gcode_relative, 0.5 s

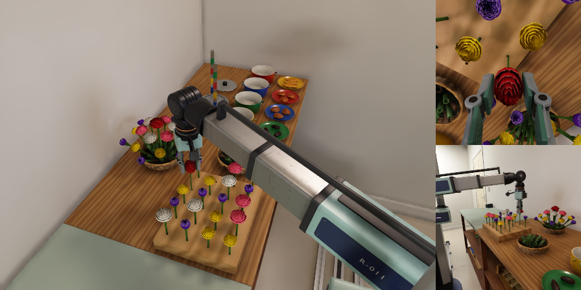R 382 644 106, 0 -1 -100, -59 81 -1, 34. Camera -258 335 773, 73 25 -64, 33 -94 1

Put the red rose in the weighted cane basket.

G91 G1 X0.4 Y0.9 Z28.2 A0.0 B0.0 C0.0 S31.9
